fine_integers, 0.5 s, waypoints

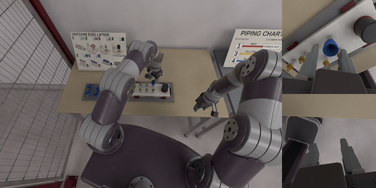R 421 -189 173, 0 0 -100, 53 -85 0, 44. L 556 139 124, 0 0 -100, -44 -90 0, 40. Base. Camera 7 23 893, 46 18 -87, 36 -93 0
42100,-18934,17299,30184,8667,0,4378,55562,13939,12379,-30592,7099,60,4004,0,0,0

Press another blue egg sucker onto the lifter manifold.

42075,-18894,17313,30181,8666,-7,4378,51783,22439,13980,-30582,7307,72,4004,11,-12,-5
